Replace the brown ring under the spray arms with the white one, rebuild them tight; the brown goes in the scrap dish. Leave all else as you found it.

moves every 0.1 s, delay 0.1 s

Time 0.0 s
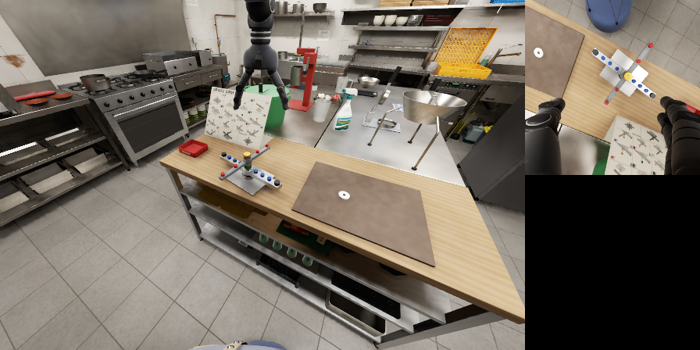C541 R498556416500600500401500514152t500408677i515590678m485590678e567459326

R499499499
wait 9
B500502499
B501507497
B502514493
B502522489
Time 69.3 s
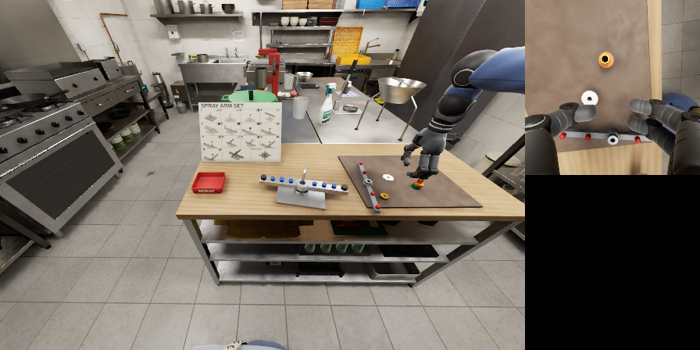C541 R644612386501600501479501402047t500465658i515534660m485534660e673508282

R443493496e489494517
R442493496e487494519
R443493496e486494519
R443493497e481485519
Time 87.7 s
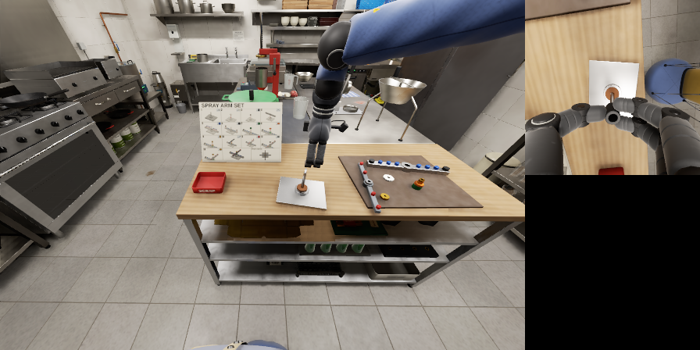C541 R546598381500600501479501402009t500480658i515510659m485514661e630482318

R548508491e534510476
R551509490e535512475
R550508491e534513475
R550508491e533514474
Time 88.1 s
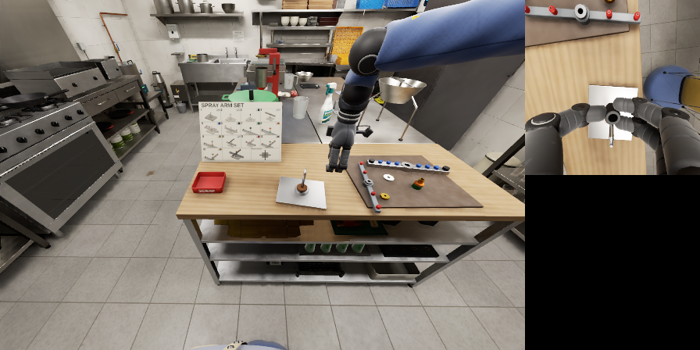C541 R566601378500600500479500402009t500480658i515510659m485514661e644486307

R550509491e531514473
R551509491e530515472
R551508491e529516472
R551508490e527516472
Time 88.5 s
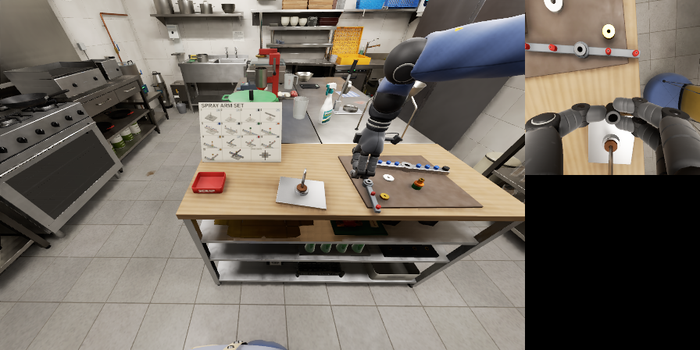C541 R588606374500600500479500402009t500480658i515510659m485514661e658491295

R550508491i500497499m500491495e525516472
R550509491e524517473
R551509491e523517472
R551508491e521517473
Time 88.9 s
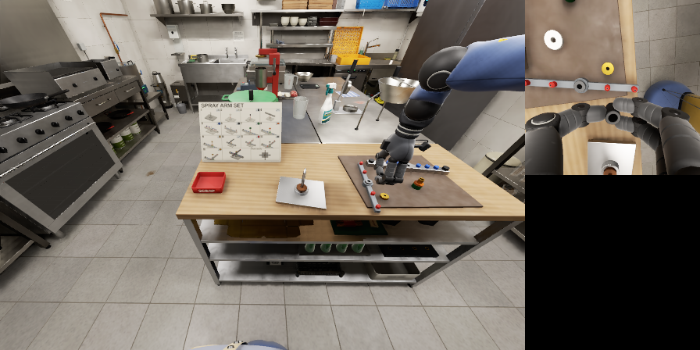C541 R611610370499600500479500402009t500480658i515510660m485514661e669498282

R548509491e518518476
R541513493e515517481
R533519494500500499500e512518487
R521529496e509518496
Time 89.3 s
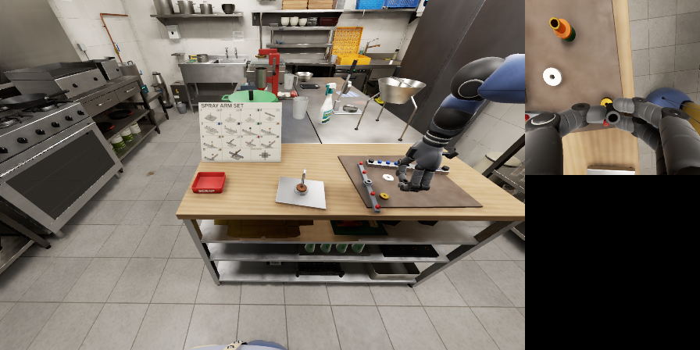C541 R631615367499600500479500402009t500480658i515510660m485514661e677505271

R509536498e506518503
R502535499
R500528499e505521505
R499518499e506521502
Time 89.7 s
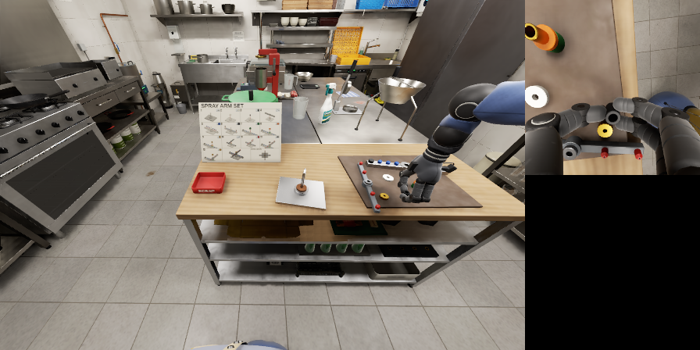C541 R638630366500600499479499402009t500480658i515510660m485514661e679512271

R499511499e506517499
R498504499
hold
hold
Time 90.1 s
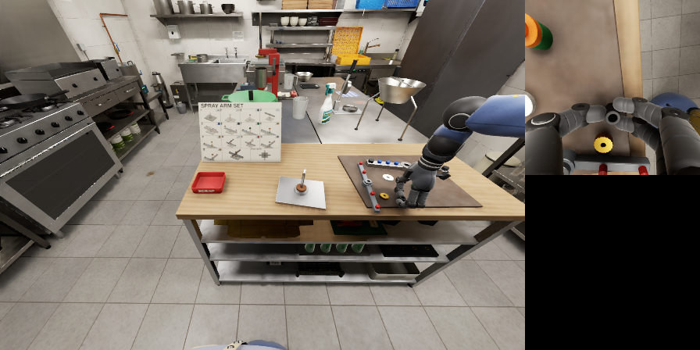C541 R638636366500600500479500402009t500480658i515510660m485514661e681518272

hold
Rt500503499i500499500m500495497
Rt500499500i500499500m500499500
Rt500498500i500502500m500501500
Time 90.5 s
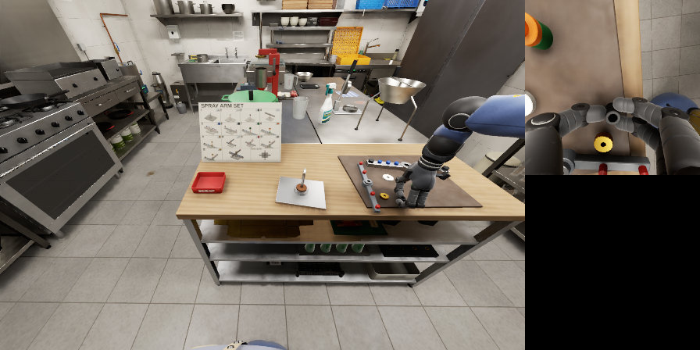C541 R638636366500600500479500402010t500480658i515510660m485514661e681518272

R499498499t500497500i500503500m500503500
R499491499t500497500i500505500m500505500
R499481499t500493501i500513500m500510500
R498468500t500486500i500519500m500516499
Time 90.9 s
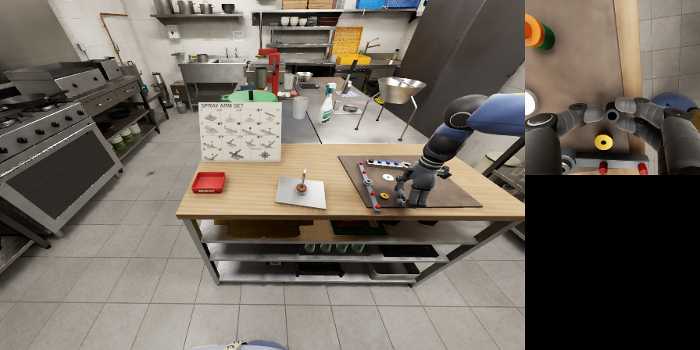C541 R638634366500600500479500402017t500476658i515514660m485518661e681518271

R496459500t500489500i500517500m500515499
R487458501t500494499i500511500m500509499e494482500
R477463503t500499500m500504500e490480508
R465472505499503500500e487481517
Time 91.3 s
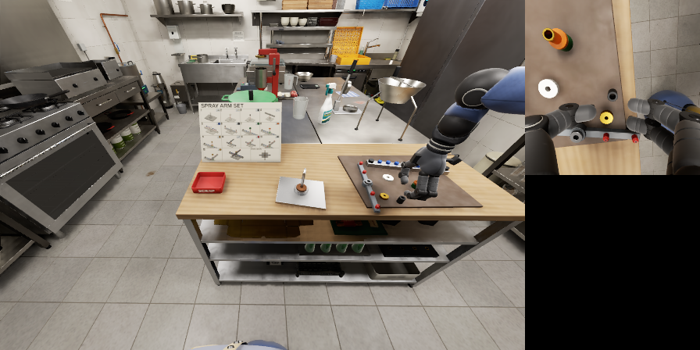C541 R635620366500600501479501402045t500465658i515532660m485532660e680512269

R455481506499507500500e485484523
R449486507500507500500e482485527
R446487507500507500500e480486529
R446487507500506500500e479487530
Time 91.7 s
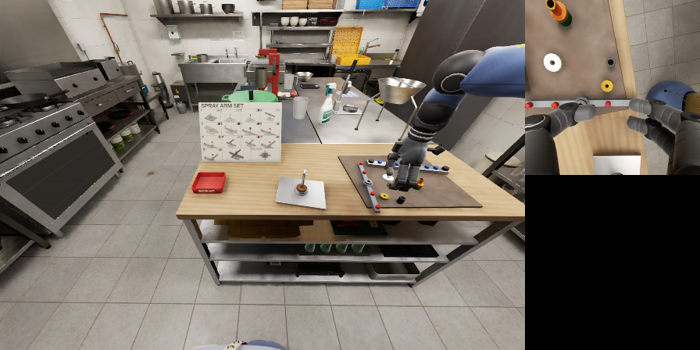C541 R615611370501600500471500404046t500465659i515533660m485533660e673504278

R447488507500506501500e478488529
R446488507500506501500e477488529
R447488508500506501500e475489530
R447489508500506501500e473487529
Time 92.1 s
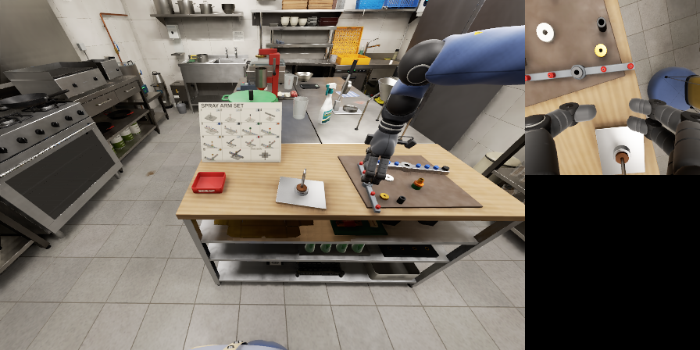C541 R595606373501600500463501407046t500465659i515533660m485533660e663497292

R446489507500506501500e465476526
R446489507500506501500e464476524
R446490507500507501500e467486526
R447495508500507501500e469495529
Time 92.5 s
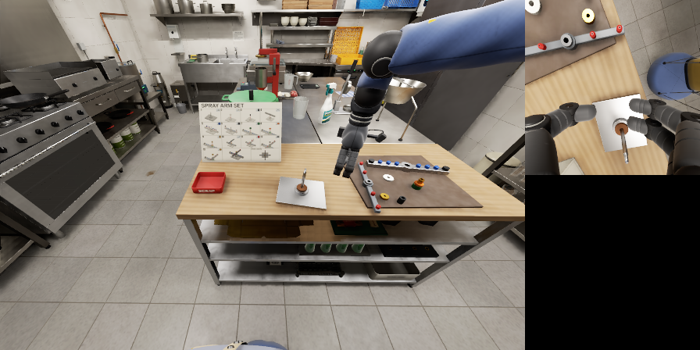C541 R570601377501600500453500412046t500465659i515533660m485533660e648487304

R447498508500505501500e468498530
R450500507500505500500e469499528
R455500505501504500500e473501524
R467500504501503501500e481502516
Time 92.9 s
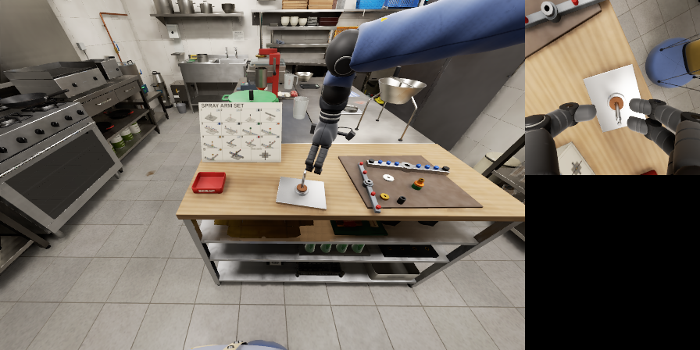C541 R548602381501600499446500416046t500465659i515533660m485533660e633484317

R479499502500502501500
R490499500
hold
hold
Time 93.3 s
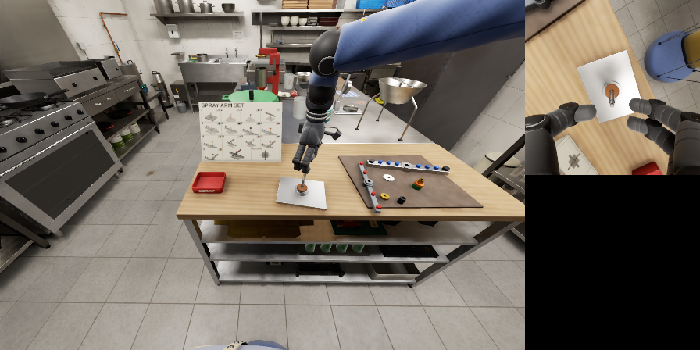C541 R541601382501600500444500417046t500465659i515533660m485533660e626484322

hold
R499506499
R499516499501501500500
R499527499
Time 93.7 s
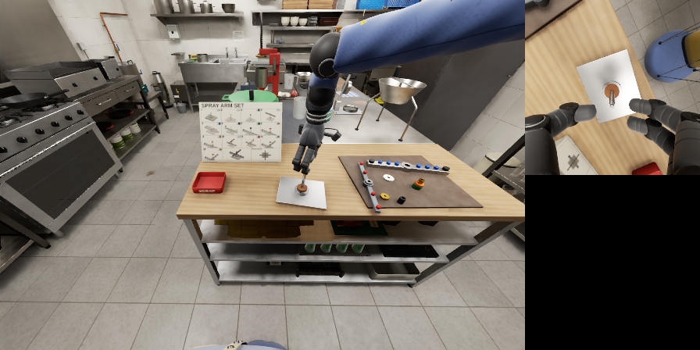C541 R541603382500600500444500417046t500465659i515533660m485533660e626484323

R499534500500500500500
R499539499e501523514
R499539499e501522513
R499534499e501521512
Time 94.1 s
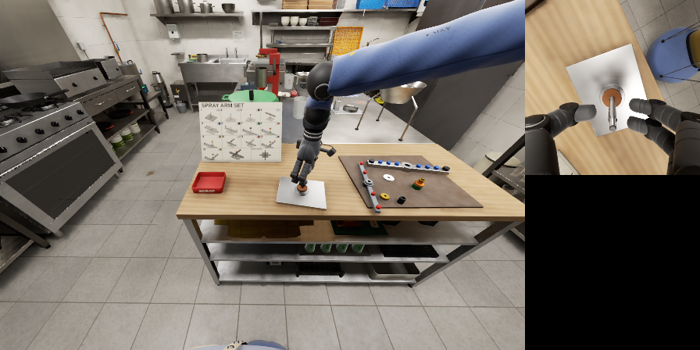C541 R541617382500600499443500418046t500465659i515533660m485533660e626493328

R499529499e502519510
R499520499
R499512499
R498504499
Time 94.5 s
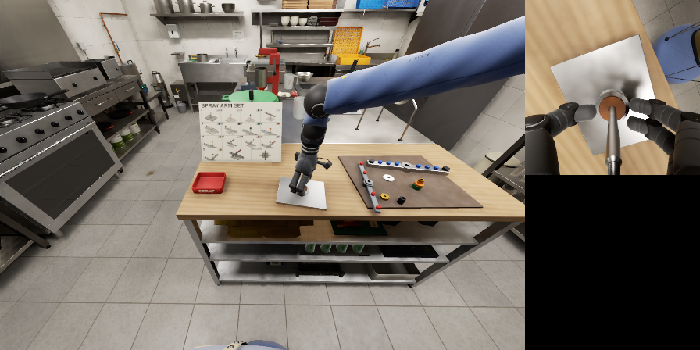C541 R541631382500600500443500418046t500465659i515533660m485533660e626500332

hold
R499499499
hold
Rt500503500i500496500m500496500
Rt500504500i500495500m500495500
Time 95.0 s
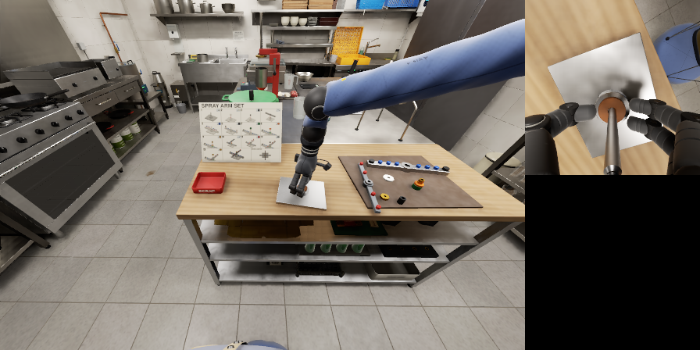C541 R541632382500600500443500418046t500465659i515533660m485533660e626501333

Ri500495500m500495500
Rt500506500i500495500m500495500
Ri500495500m500495500
Rt500504500i500495500m500495500
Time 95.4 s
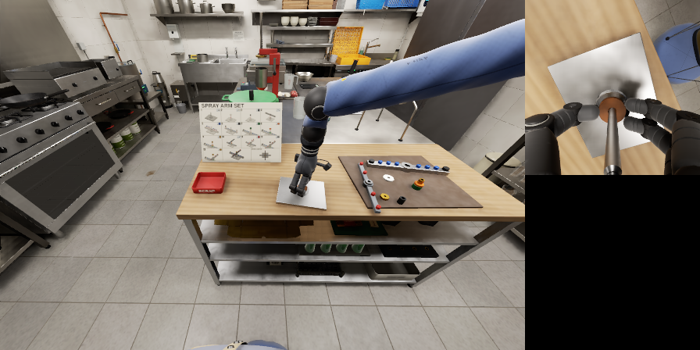C541 R541632382500600500443500418034t500470659i515527660m485527660e626501333

Rt500499500i500499500m500499500
Rt500502499i500498499m500498499
Rt500505497i500496498m500496498
Rt500507496i500495497m500494497
hold
Rt500508497i500493498m500493497
hold
R499497499i500493498
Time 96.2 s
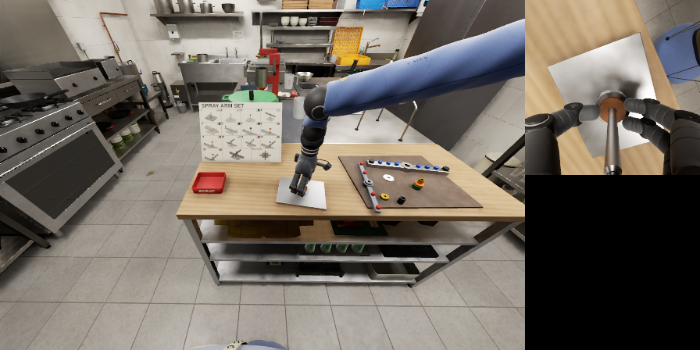C541 R541632382500600500443500418033t500470659i515526660m485526660e626501333

R499490499
R499481499
R499471499
R499465499e501482489
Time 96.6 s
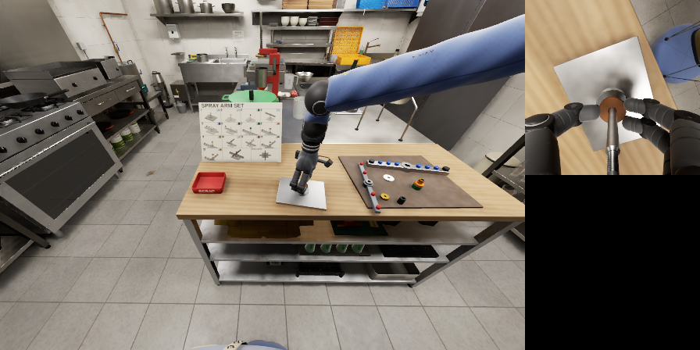C541 R541627382500600500443500418033t500470659i515526660m485526660e627499331

R499462499e500480488
R498462499e500481488
R499462500e500482488
R498463500e499483489
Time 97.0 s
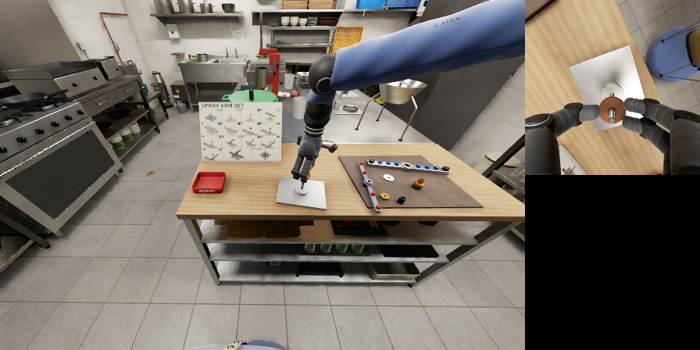C541 R541611382500600500443500418033t500470659i515526660m485526660e627490326

R494467500e496485493
R488475501e491489499
R477487503500502500500e482494508
R465498506500504500500
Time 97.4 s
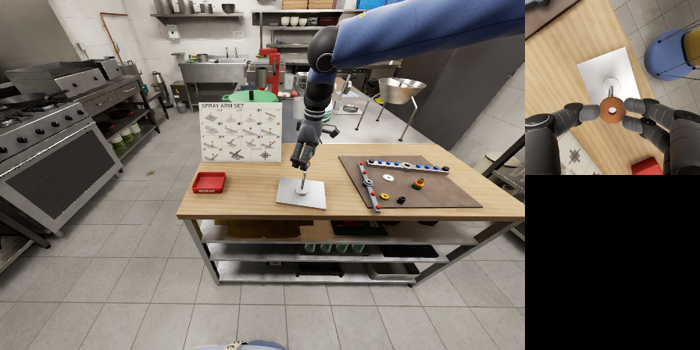C541 R537599383500600500443500418033t500470659i515526660m485526660e625483323

R454505508500506499500
R448508509500506499500
R445508509500506500500e457507526
R446509508500506501500e457508524
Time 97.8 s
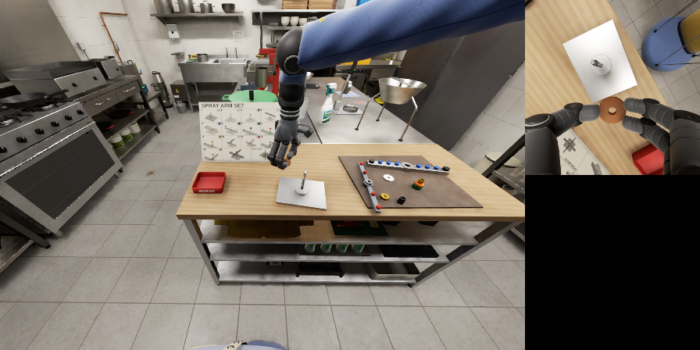C541 R518602387501600500436500423033t500470659i515526660m485526660e610484332

R446508508501505501500e457510523
R445508509501505500500e455512522
R445509509501506500500e454513520
R445509509501506501500e454513518
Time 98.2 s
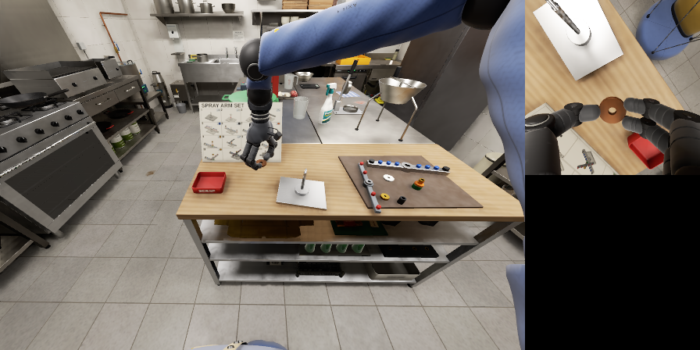C541 R497605391501600500431500428033t500470659i515526660m485526660e589487342

R446508509501506501500e453513516
R446508509501506500500e451514514
R445509509501506500500e450516513
R445509509501505501500e450516510
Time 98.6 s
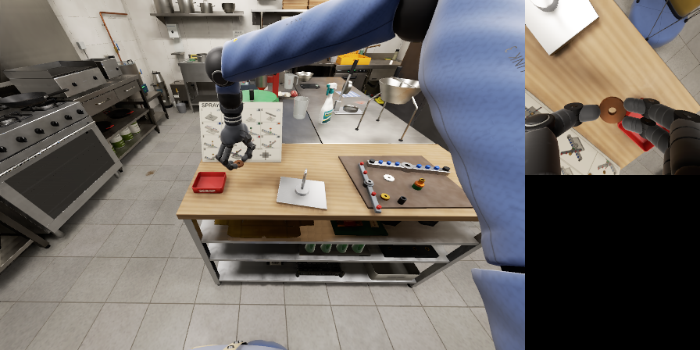C541 R471610396501600500424500436033t500470659i515526660m485526660e568492349

R445509509501505501500e449516508
R447509509501506500500e448518506
R453507508501505500500e454516503
R460506506501504501500e462514501
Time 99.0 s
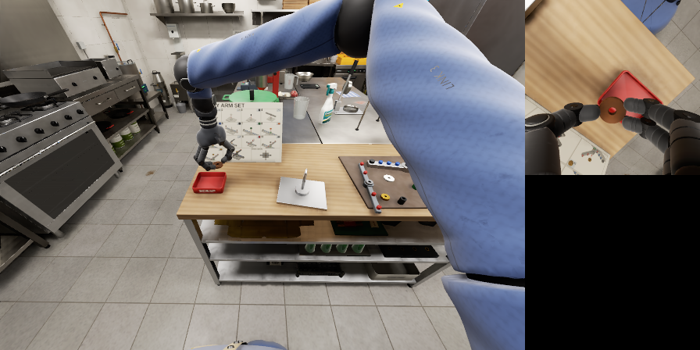C541 R449614400501600499418500442033t500470659i515526660m485526660e546498353

R471505504501503501500
R480505503501503501500
R488508502
R493511501
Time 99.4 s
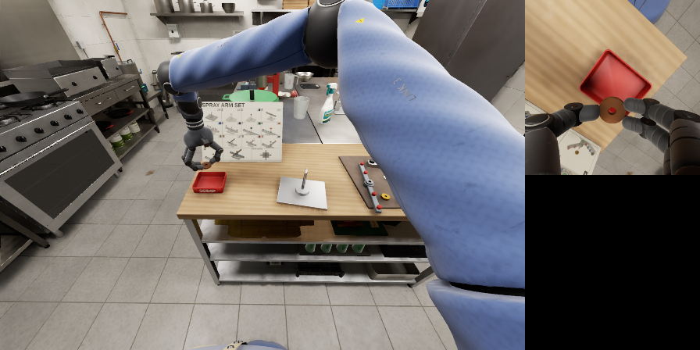C541 R437617403500600500416500446033t500470659i515526660m485526660e532502353

R497508500
hold
hold
hold
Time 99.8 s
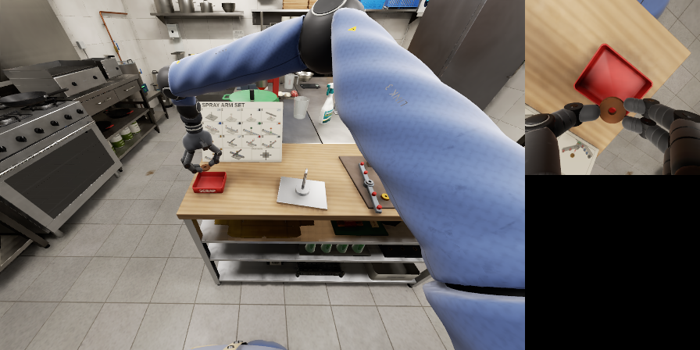C541 R436620403500600500416500446033t500470659i515526660m485526660e530505353

hold
hold
R501499499
hold
hold
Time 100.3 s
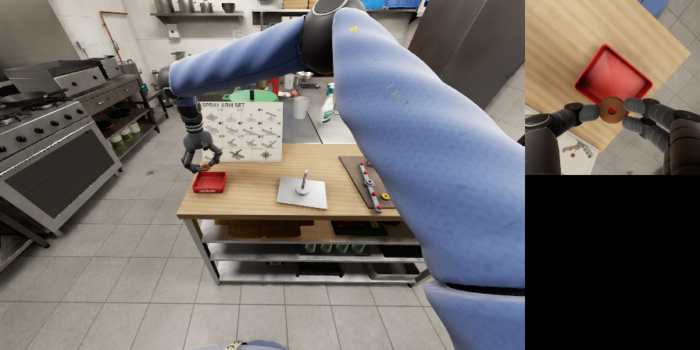C541 R436620403500600500416500446033t500470659i515526660m485526660e531505354

hold
R505499494500499500500
R510499488500497499500
R512498486500497500500
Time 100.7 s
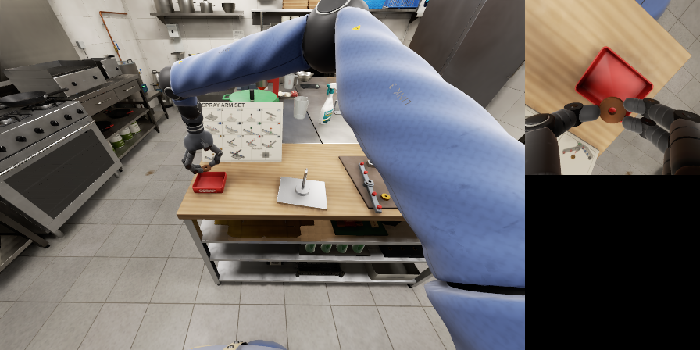C541 R438620401500600500416500445033t500470659i515526660m485526660e532505354

R510498488500498500500
R506498493
hold
hold
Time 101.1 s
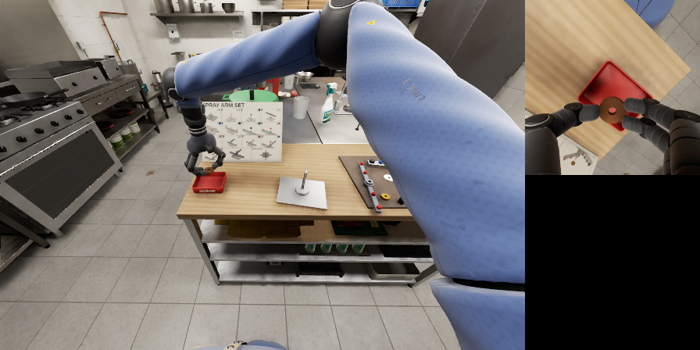C541 R441620398500600500418500443033t500470659i515526660m485526660e537503354

hold
R500507499500499500500
R500517499
R500527499e497517506
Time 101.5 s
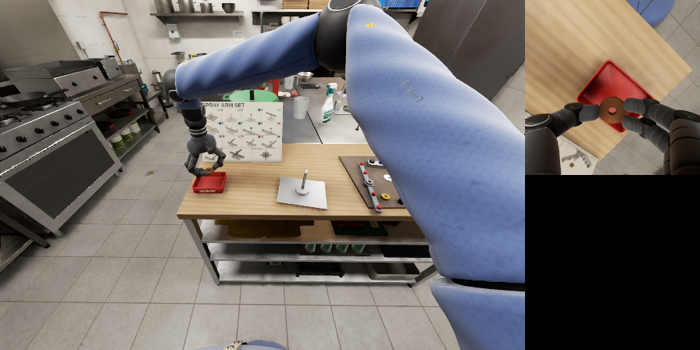C541 R441622398500600500418500442033t500470659i515526660m485526660e537504354

R500530499e496518506
R499525499
R499517499
R500511499
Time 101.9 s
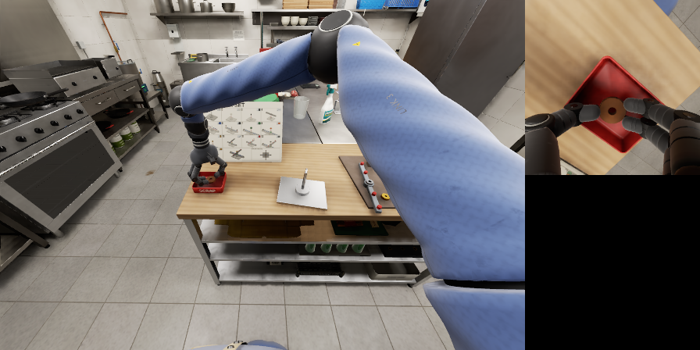C541 R441634398500600500418500442033t500470659i515526660m485526660e536511356

R501509499
R500505499
R500501499
hold
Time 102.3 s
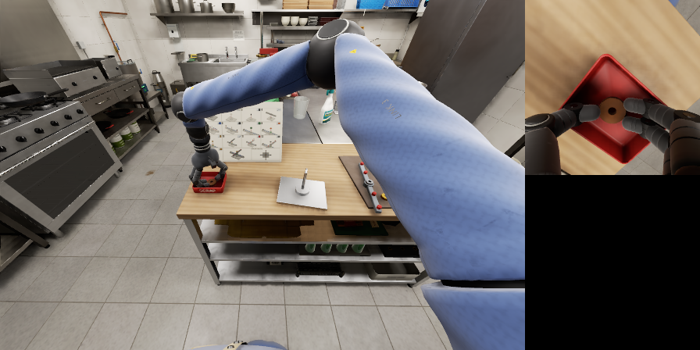C541 R441637398500600500418500442033t500470659i515526660m485526660e536513357

hold
Rt500506497i500495497m500495498
R500499499500501500500t500502499i500498499m500498499
Rt500499500i500501500m500501500
R500497499500500500500t500498500i500502500m500502500
